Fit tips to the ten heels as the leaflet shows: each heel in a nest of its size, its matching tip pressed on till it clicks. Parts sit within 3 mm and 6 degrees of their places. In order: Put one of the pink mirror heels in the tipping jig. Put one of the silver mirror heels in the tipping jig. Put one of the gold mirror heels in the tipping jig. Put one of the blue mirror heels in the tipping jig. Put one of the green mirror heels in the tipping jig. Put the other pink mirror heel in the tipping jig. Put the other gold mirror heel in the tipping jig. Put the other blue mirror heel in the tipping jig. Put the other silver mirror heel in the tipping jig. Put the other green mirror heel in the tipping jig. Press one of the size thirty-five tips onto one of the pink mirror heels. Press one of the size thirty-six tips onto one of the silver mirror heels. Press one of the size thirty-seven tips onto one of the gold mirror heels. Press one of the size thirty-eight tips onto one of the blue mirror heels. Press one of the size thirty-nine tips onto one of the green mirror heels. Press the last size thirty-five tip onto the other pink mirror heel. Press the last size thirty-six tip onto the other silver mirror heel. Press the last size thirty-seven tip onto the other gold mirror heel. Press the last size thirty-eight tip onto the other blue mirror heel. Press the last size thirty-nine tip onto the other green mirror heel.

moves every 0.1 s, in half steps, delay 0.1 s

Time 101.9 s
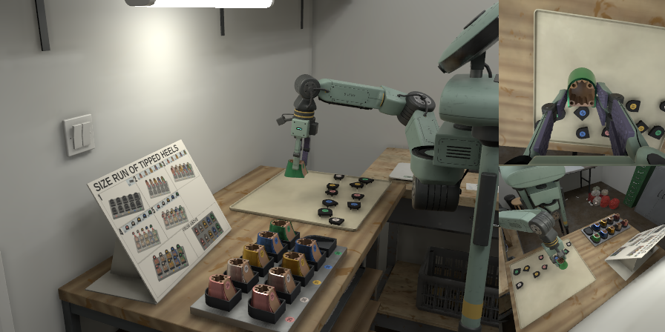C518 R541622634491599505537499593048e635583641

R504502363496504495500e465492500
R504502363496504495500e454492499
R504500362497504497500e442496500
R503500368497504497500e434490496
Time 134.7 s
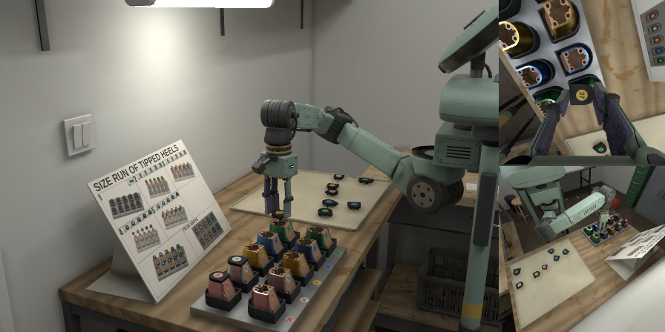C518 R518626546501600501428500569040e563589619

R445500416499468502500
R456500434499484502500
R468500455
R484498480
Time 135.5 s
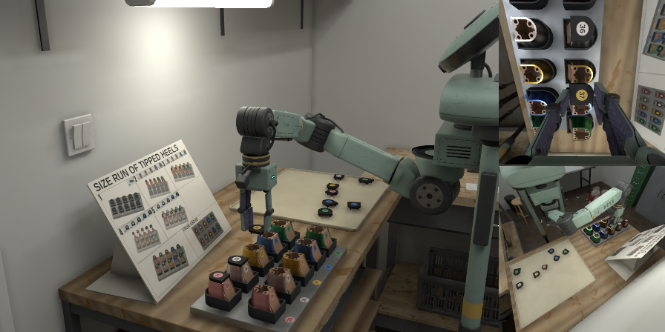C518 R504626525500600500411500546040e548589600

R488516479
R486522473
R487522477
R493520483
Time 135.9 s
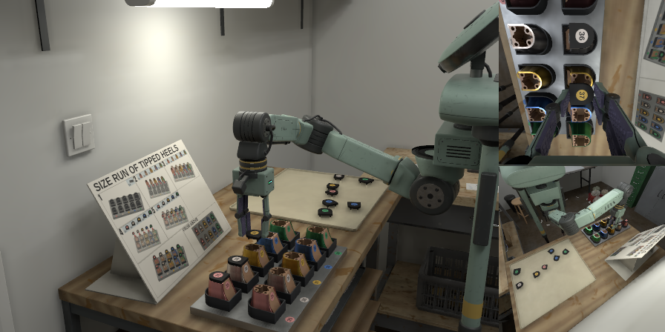C518 R502629521500600500411500546040e547590597

R496516493
R499510498
R500508500
R500506500
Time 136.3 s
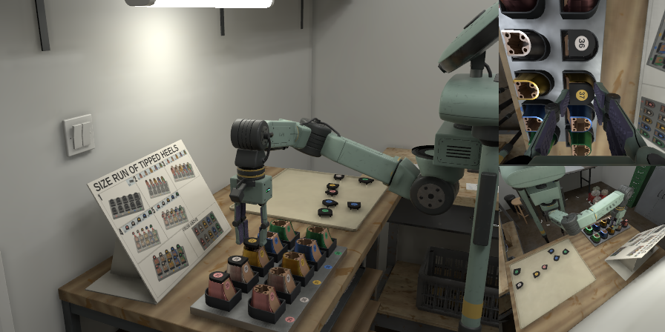C518 R501633519500600500411500546041e545592595

R500508500
R500516500
R500526500
R500532500501500498500
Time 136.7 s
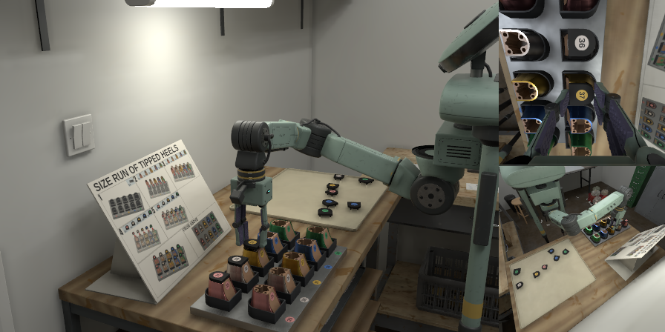C518 R501633519500600500411500546042e545592596

R500536500
R500536500
hold
hold
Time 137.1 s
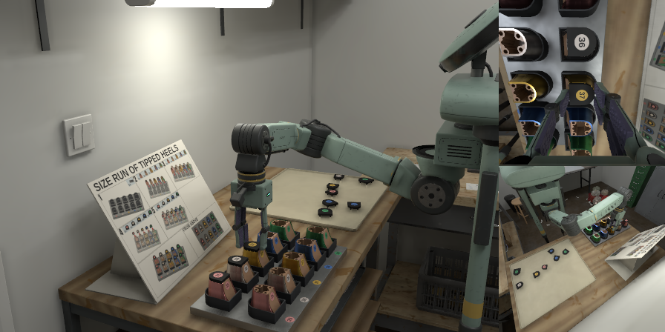C518 R501635519500600500411500546042e545593596

R500516500
R500506500499500498500
R500502500
R500500500500500500515
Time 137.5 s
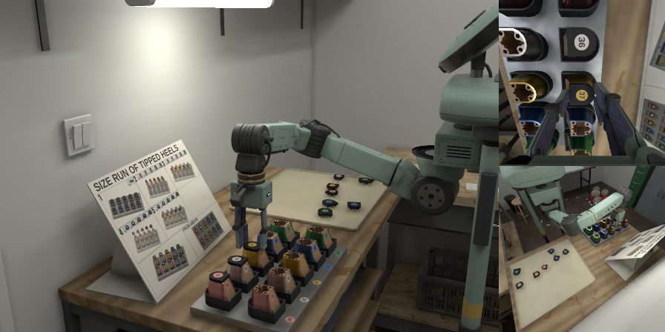C518 R501635519500600500411500546042e545593596

hold
hold
hold
hold
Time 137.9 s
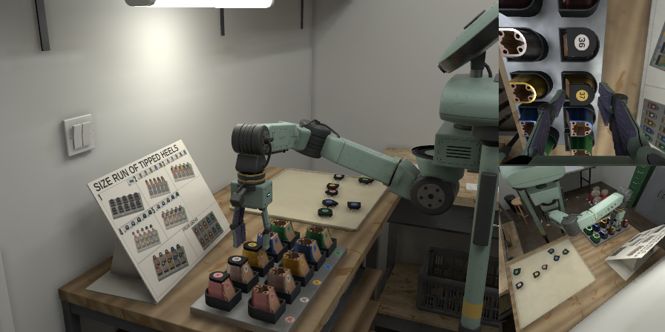C518 R501635519500600500411500546057e545593596

hold
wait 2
R507482510
R516468527
R531468556500502500500
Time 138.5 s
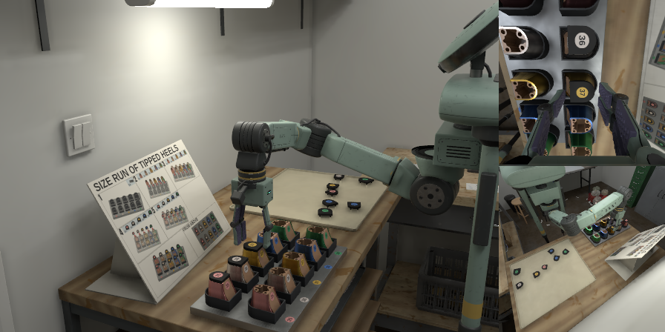C518 R502633520500600500411500546057e546592596

R546482580500504500505
R559492602499512498500
R563498611499518498500e571512600
R565500617499522498500
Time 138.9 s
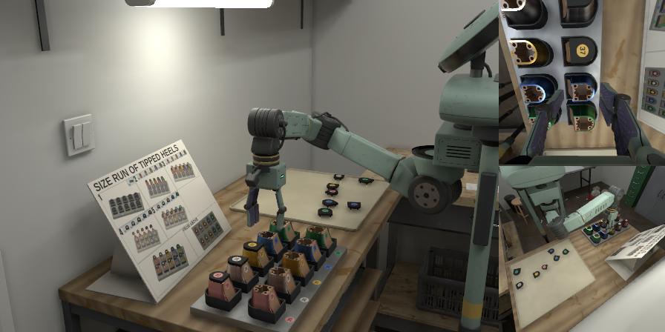C518 R512629537499600500414500551062e555590610

R564502615501522498500
R566500612501522498500e609488581
R565500610501524498500e622482575
R566500612501524498500
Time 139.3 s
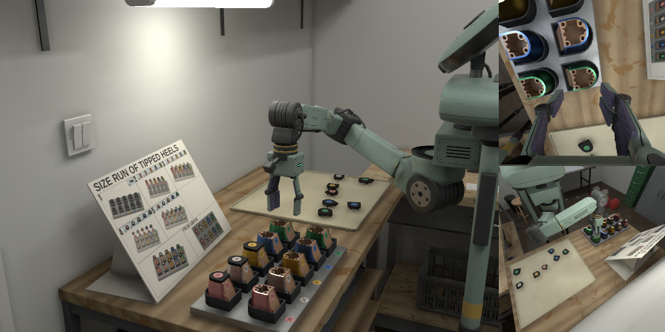C518 R525629561499600500423500564062e574592630

R564500615499524498500
R564500615499522498500e632500547
R565500617502524499500e641490534
R566500614502524499500e634502526
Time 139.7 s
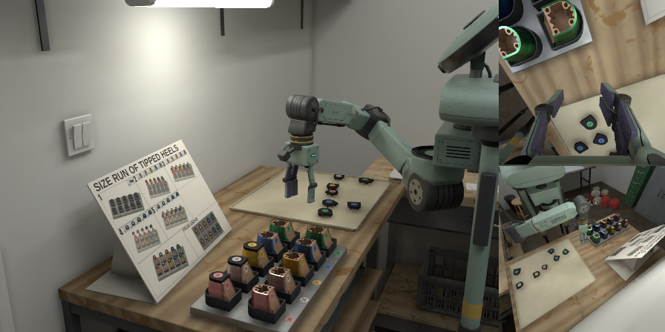C518 R539629584499600500435500576062e600592642

R566502612499524498500e636496511
R564502613499522498500e629498500
R566504614501524498500e628492488
R562516607502522499500e611498482
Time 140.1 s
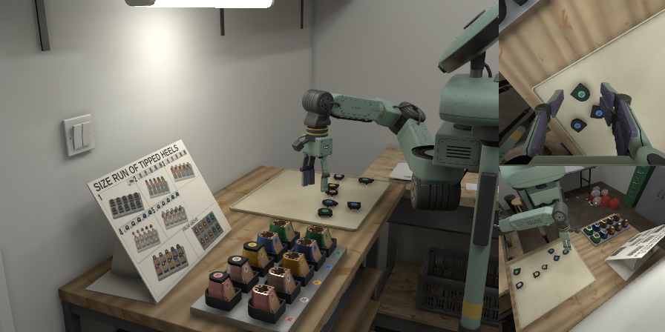C518 R553629608499600499448500586062e629592645

R557530602502520499500e597514484
R547546582502514499500
R534558559500510500500
R518556532
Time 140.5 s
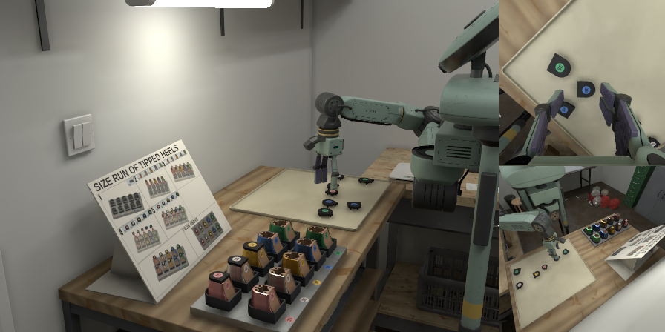C518 R563637627500600500460500591062e649595643

R506544515
R501524502502500499500
hold
hold
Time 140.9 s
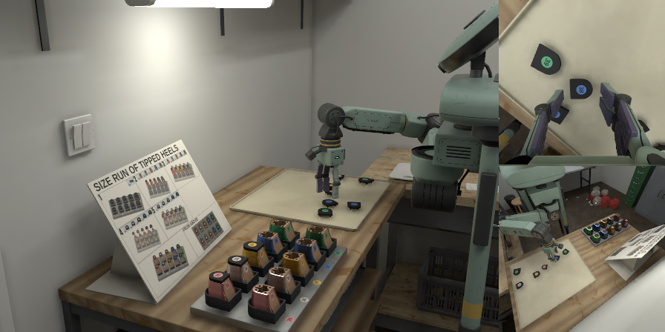C518 R565644629500600500461500592062e653600643

hold
R500510500
R500520500
R502528499
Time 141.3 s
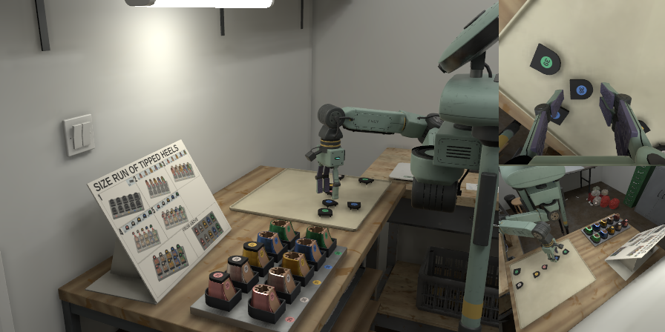C518 R565645629500600500461500592062e653601643

R502528499500500500489
R500522500
R500514500
R500506500
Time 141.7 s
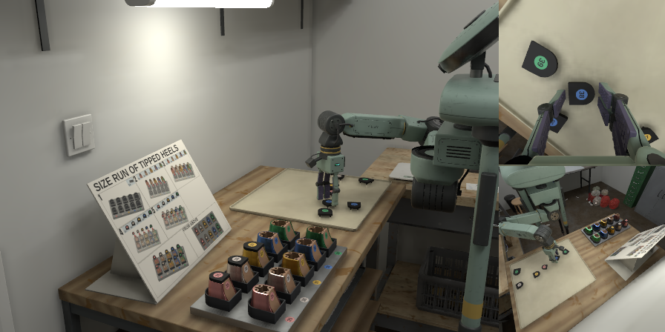C518 R565650629500600500461500592053e653603643

hold
hold
R500500500500500500482
hold
hold
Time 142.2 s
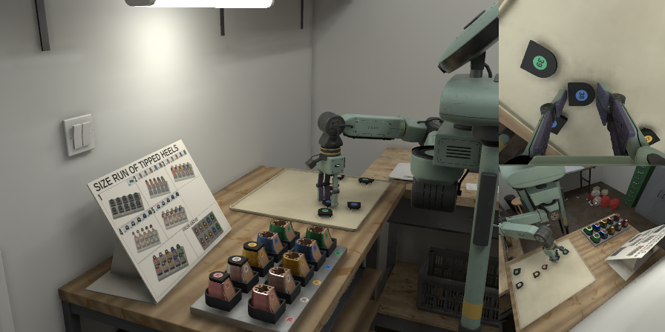C518 R565651629500600500461500592050e654604643

hold
hold
hold
hold
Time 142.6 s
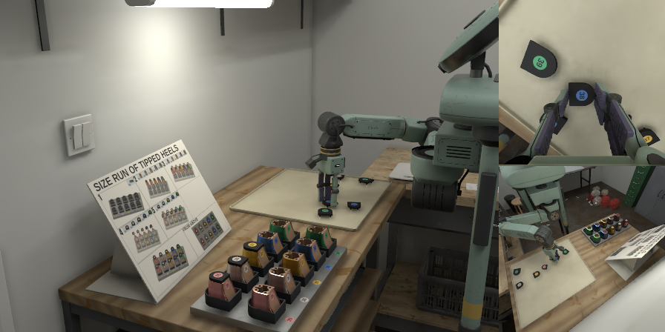C518 R565651629500600500461500592044e654604643

hold
R500476500
R499448498500498500500
R492418486500496500500
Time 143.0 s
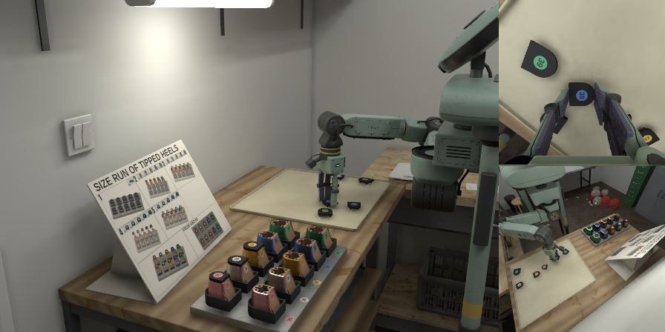C518 R565649629500600500461500592043e654603643

R480406468500490500500
R461410438500482500500
R447432411499476498500
R435462392499472498500
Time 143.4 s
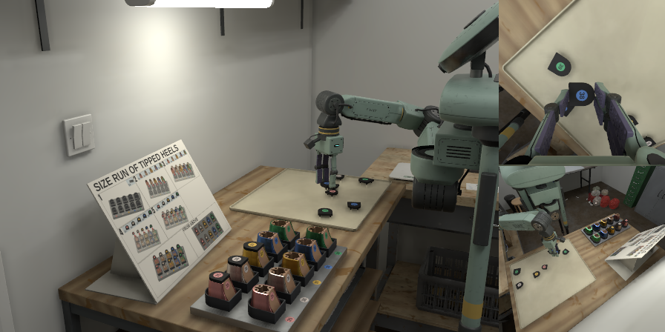C518 R561632623499600500455499589043e647593643

R431486385500472500500
R431498383498472501500
R430500381498470501500
R428500381498470501500e372484483
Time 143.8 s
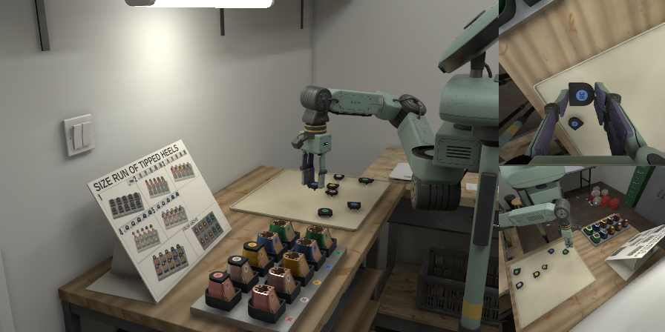C518 R548626600500600501438500579043e625584643

R428502381499472502500e360504478
R428502381499472502500e361506467
R431502385498472501500
R431500383498470501500e375498440
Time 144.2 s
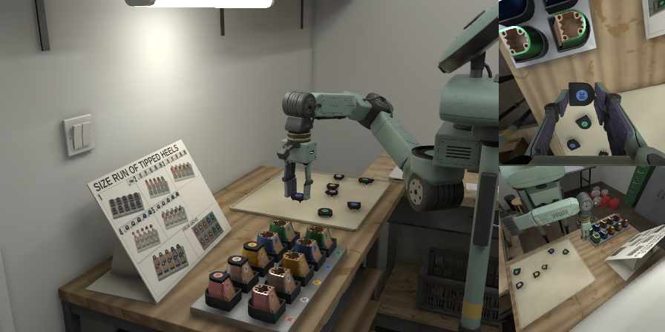C518 R533626576500600500423500564043e597582637

R431502385499472502500e373518435
R440502399499480502500e392520435
R448502413499486502500
R460502434
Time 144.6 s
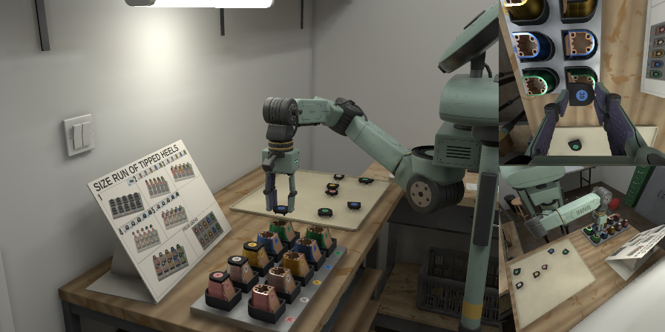C518 R520626553501600500413501549043e572584624

R472502454
R485502477
hold
R498500501500500500500
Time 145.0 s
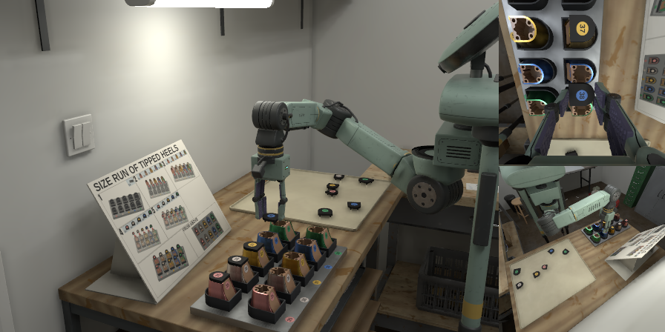C518 R514627542500600500411500546043e563583616

hold
hold
R495508489
R489514478
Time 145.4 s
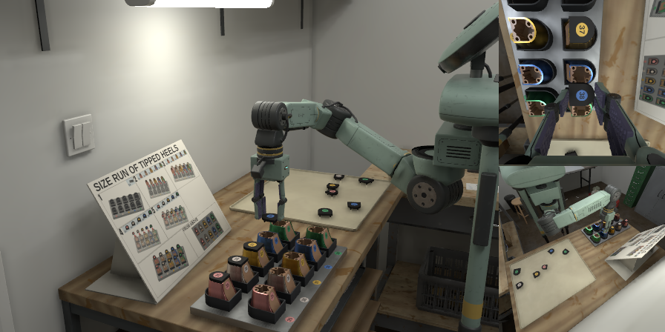C518 R513627542500600500411500546043e563583616

R487522470
R488522474
R491520484
R496516493
